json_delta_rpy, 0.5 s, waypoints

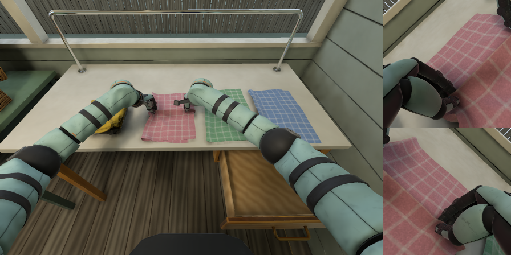R 659 25 862, -2 17 -99, 99 13 0, 0, tips 14 37 102, 17 48 105, 4 46 104. L 651 173 862, -2 -17 -99, -99 12 0, 0, tips 14 -36 102, 18 -48 105, 4 -47 104. Base. Head 0 43. Camera 144 1 1362, 64 0 -77, 0 -100 0

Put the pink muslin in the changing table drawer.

{"right": {"position": {"x": -1.2, "y": 0.1, "z": 41.7}, "rotation": {"roll": 0.5, "pitch": 0.0, "yaw": 0.0}, "thumb": {"thumb_x": 1.1, "thumb_y": 13.8, "thumb_z": -6.0}, "index": {"index_x": 0.0, "index_y": -13.0, "index_z": -5.0}, "middle": {"middle_x": 0.0, "middle_y": -3.0, "middle_z": -1.0}}, "left": {"position": {"x": -0.8, "y": 0.2, "z": 41.4}, "thumb": {"thumb_x": 0.5, "thumb_y": -13.3, "thumb_z": -6.0}, "index": {"index_x": -1.3, "index_y": 11.9, "index_z": -5.0}, "middle": {"middle_x": 0.1, "middle_y": 3.2, "middle_z": -1.8}}, "base": {"forward": -0.1, "left": 0.0, "turn_left": 0.0}, "head": {"pan": -0.1, "tilt": 0.0}}
